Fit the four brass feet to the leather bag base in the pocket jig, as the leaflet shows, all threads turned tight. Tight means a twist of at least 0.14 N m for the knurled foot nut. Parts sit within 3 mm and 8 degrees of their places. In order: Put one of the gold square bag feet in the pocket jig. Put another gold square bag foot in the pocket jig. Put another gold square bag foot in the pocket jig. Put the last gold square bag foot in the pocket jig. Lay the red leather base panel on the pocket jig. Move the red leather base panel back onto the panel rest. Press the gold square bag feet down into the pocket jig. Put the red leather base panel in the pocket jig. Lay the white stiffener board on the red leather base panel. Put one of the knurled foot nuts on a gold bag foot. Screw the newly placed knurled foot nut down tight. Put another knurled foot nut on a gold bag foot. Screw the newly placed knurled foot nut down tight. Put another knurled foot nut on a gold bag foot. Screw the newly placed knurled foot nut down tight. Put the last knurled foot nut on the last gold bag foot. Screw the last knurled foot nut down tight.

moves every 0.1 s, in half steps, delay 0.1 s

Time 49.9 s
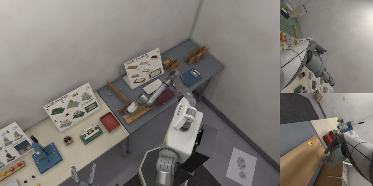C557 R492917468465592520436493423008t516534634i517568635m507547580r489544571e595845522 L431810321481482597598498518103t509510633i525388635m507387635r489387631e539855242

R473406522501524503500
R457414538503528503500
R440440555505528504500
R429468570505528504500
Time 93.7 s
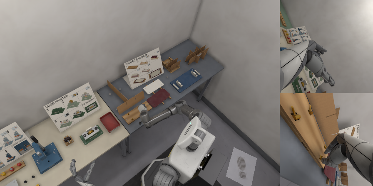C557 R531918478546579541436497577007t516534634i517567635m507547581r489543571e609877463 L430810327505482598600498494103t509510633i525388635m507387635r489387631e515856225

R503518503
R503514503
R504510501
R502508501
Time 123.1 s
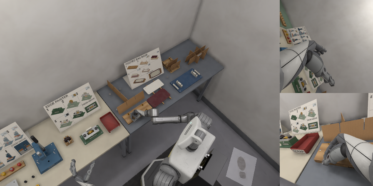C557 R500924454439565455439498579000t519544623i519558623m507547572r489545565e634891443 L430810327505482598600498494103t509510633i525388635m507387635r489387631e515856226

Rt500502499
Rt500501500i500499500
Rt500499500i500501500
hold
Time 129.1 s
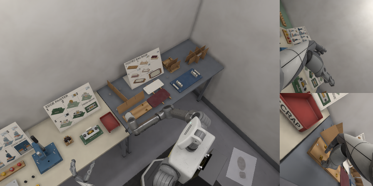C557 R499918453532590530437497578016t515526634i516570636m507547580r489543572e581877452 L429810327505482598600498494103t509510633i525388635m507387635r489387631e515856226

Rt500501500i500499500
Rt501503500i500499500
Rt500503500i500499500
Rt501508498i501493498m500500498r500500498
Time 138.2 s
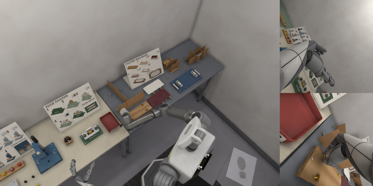C557 R488922466537588529438500579004t516535634i517565635m507547580r489544571e572871451 L429810327505482598600498494103t509510633i525388635m507387635r489387631e515856226

Rt500503500i500496500
Rt500503500i500496500
Rt500503500i500496500
Rt501503500i501496500
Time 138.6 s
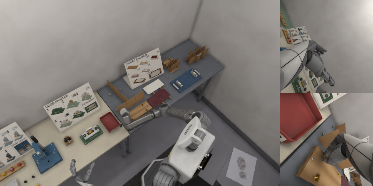C557 R488922466537588529438500579000t517540634i517560635m507547580r489544571e572871451 L429810327505482598600498494103t509510633i525388635m507387635r489387631e515856226

Rt500502500
Rt500503499i501496499m500500499r500500499
Ri500496498m500500497r500500497
Rt500505498i500495498m500500496
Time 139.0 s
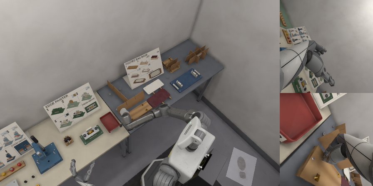C557 R488922466537588529438500579000t517541634i518558636m507547580r489544571e572871451 L429810327505482598600498494103t509510633i525388635m507387635r489387631e515856226

Rr500500497
Rm500500497r500501497
hold
Rm500500498
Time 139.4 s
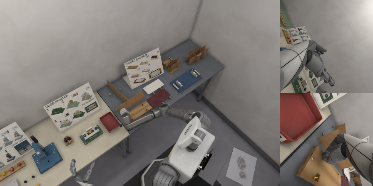C557 R488922466537588529438500579000t517541634i518558635m507547575r489544566e572871451 L429810327505482598600498494103t509510633i525388635m507387635r489387631e515856226

R504498501499500502500
R504496501496500505500
R505496504493500508500
R507494505492500512500
R509492505488500515500
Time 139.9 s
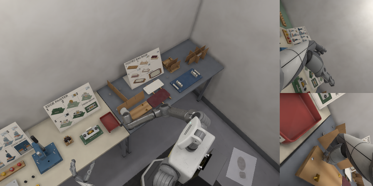C557 R488922466535590527438500579000t517541634i518558635m507547574r489545566e574872452 L429810327505482598600498494103t509510633i525388635m507387635r489387631e515856226

R511490506486500521500
R511492506483498524500
R513494507480498527500
R512492508476500532500e560514521
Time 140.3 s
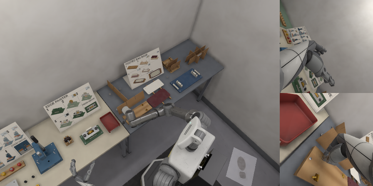C557 R489921467523595520438499579000t517541634i518558635m507547574r489545566e582874456 L429810327505482598600498494103t509510633i525388635m507387635r489387631e515856225

R514492509475500536500e569514520
R516494510472500537500t500503500e575518516
R518498510472500537500t500503500e576520508
R514498509478502533500t500500501i500499501m500500506r500499506
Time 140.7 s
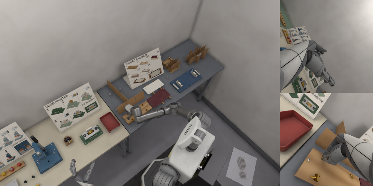C557 R490919468499600503438497579000t517543633i518556635m507547574r489545566e597877459 L430810327505482598600498494103t509510633i525388635m507387635r489387631e515856225

R507498505t500503501
R504500501496500505500t500503499i500498499r500499504
Rt501506498i501495498m500500499r500500498
Rt501506498i501494498m500500497r500500497
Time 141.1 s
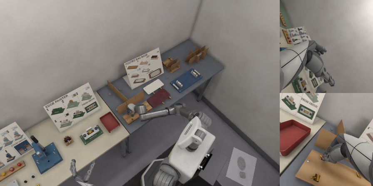C557 R492919469482598491439496579000t517543635i518557636m507547580r489543571e605880459 L430810327505482598600498494103t509510633i525388635m507387635r489387631e515856225

Rm500500496r500500497
Rm500500497r500501497
Rm500500497
Rr500501498
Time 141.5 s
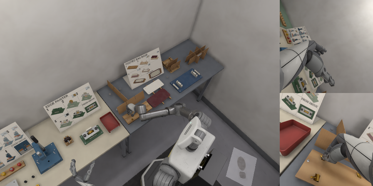C557 R492919469482598491439496579000t517544635i518556636m507547576r489544567e605880459 L430810327505482598600498494103t509510633i525388635m507387635r489387631e515856225

Rt501505499
Ri501495499
Rt501504498
hold
hold
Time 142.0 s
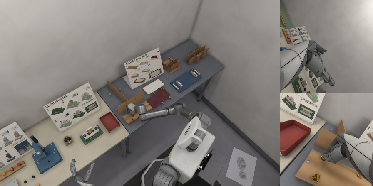C557 R492919469482598491439496579000t517544635i518557636m507547574r489545566e605880459 L429810327505482598600498494103t509510633i525388635m507387635r489387631e515856225

R500494487516500478500
R498488476535500455500
R496484469543500443500
R497486471540500446500
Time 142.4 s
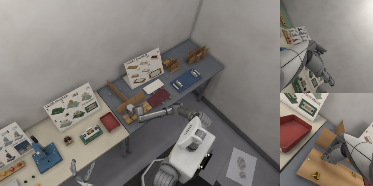C557 R492919467497600502438496579000t517543634i518555636m507547574r489545566e597878459 L430809328505483598600498495103t509510633i525388635m507387635r489387631e515856225

R500488481527500465500
Ri501497499
hold
L506496502
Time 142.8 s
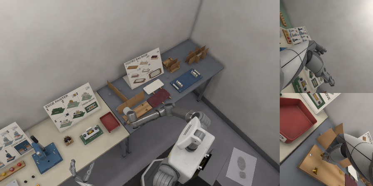C557 R492917463523595521438498578000t517543634i518556636m507547574r489545566e583874456 L429810327505482598600498494103t509510633i525388635m507387635r489387631e515856226

Rt501504499
Rt500498500i499506501
Rt497481503i498520503m500500502r500500501
Rt494468503i497542502m500500504r500499503
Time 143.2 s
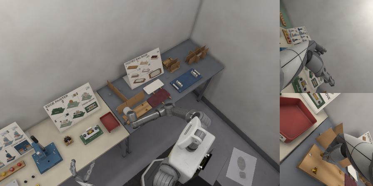C557 R492917463523595521438498578000t517543634i519557636m507547574r489545566e583874456 L429810327505482598600498494103t509510633i525388635m507387635r489387631e515856225

Rt493458500i499550497m500500506r500499505
Rt494462495m500499504r500499505
Rt496476496i500517496m499500503
Rr500500501
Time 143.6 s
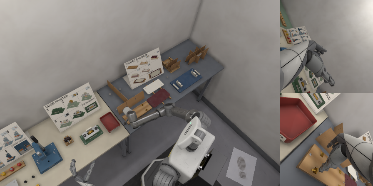C557 R492917463523595521438498578061t510500636i517609635m507547579r489543570e583874456 L430810327505482598600498494103t509510633i525388635m507387635r489387631e515856225

hold
Rt500502500i500498500
Rt501505501i500495501
Rt501508501i500492501
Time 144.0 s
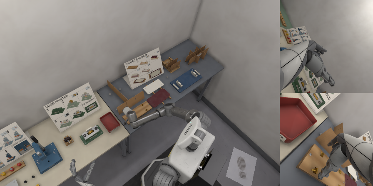C557 R492917463523595521438498578073t509490633i516611635m506547581r489543571e583874456 L429810327505482598600498494103t509510633i525388635m507387635r489387631e515856226

Rt502510501i500493500
Rt502511500i500496498
Rt502511499
Rt502510495i500496499
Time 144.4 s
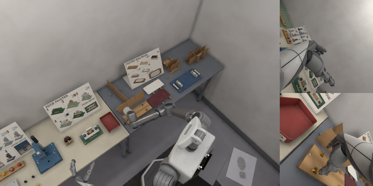C557 R492917463523595521438498578055t511502634i516598637m506547581r489543571e583874456 L429810327505482598600498494103t509510633i525388635m507387635r489387631e515856226

Rt503510492i500493497
Rt503510490i500490493
Rt502510493i500490490
Rt502510496i500491491
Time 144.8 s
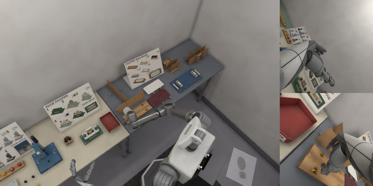C557 R492917463523595521438498578037t514516626i516590632m506547581r489543571e583874456 L429810327505482598600498494103t509510633i525388635m507387635r489387631e515856226

Ri500491495
Ri501490499
Ri501490500
Rt500502500i501489500
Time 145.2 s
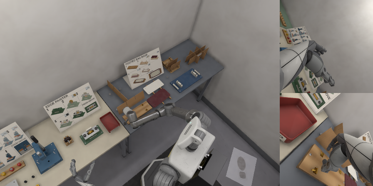C557 R492917463523595521438498578021t515525622i517578624m506547581r489543571e583874456 L429810327505482598600498494103t509510633i525388635m507387635r489387631e515856225

Rt501503500i501494500
Rt501506500i501495500
Rt501504500i501497500
Rt501504500
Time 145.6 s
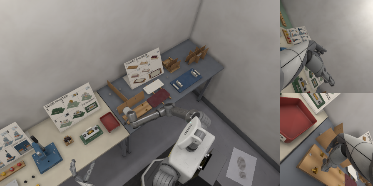C557 R492917463523595521438498578013t516528622i518569624m506546580r489543571e583874456 L429810327505482598600498494103t509510633i525388635m507387635r489387631e515856225

Rt501504500
Rt501504500
Rt500501500i500497499m500500499
Rt500501500i500496499m501500497r500500497
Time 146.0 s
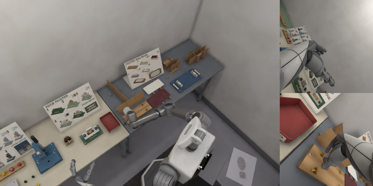C557 R492917463523595521438498578007t517534622i519567624m506547580r489543571e583874456 L429810327505482598600498494103t509510633i525388635m507387635r489387631e515856226

Rt500499500i499499499m500501500r500500499
Rt500502500i499501500r500500501
Rr500500502
Rm500500501
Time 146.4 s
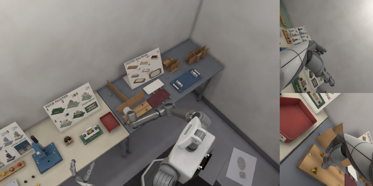C557 R492917463523595521438498578005t517535622i518566623m506547580r489543571e583874456 L429810327505482598600498494103t509510633i525388635m507387635r489387631e515856225

R501500503
R493510514e490490505
R483518524
R487514519
R495504507500500500500
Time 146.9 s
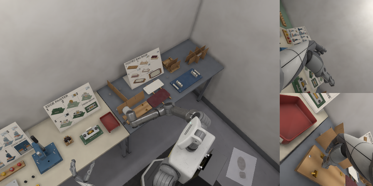C557 R490919466523595521438498578005t517536622i518566624m507547580r489543571e581873456 L430810327505482598600498494103t509510633i525388635m507387635r489387631e515856226

hold
hold
hold
hold
